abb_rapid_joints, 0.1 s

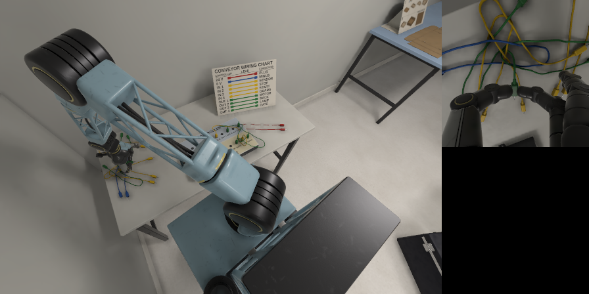R joints -27 54 -1 102 -16 20 70, 679 272 50, 11 -6 -99, 86 -49 13, 6, tips 0 -17 158, 30 95 176, 0 13 160, -30 95 176. Torso joints 632. Base. Head -37 58. Camera -5 162 969, 43 -32 -85, -60 -80 0
MoveAbsJ [-26.7,54.2,-0.8,102.2,-15.8,20.0,70.4], vmax, fine, tool0;
g_MoveTo 6.4;
Set_thumb [0.0,-17.1,158.0];
Set_index [30.3,94.7,176.0];
Set_middle [0.0,12.7,160.0];
Set_ring [-30.3,94.9,176.0];
Set_torso [632.3];
Set_base [0.0,0.0,0.0];
Set_head [-37.0,57.8];

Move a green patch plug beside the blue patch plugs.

MoveAbsJ [-31.3,53.9,-4.2,104.5,-12.3,19.8,82.4], vmax, fine, tool0;
g_MoveTo 0.0;
Set_thumb [0.0,-2.4,149.1];
Set_middle [0.0,-10.3,145.1];
